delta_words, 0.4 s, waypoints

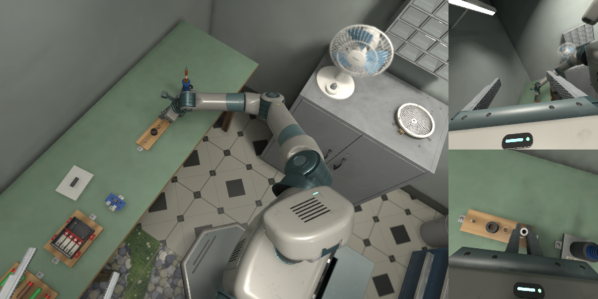R -135 1249 719, -47 86 22, 42 0 91, 15. L -184 564 17, 25 7 97, 91 32 -26, 128. Base. Camera 2094, 12 91 40, 99 -13 0

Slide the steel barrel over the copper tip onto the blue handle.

R right 14 up 160 away 22 tipaway 0 close 15 L right 0 tipaway 0 B500500500
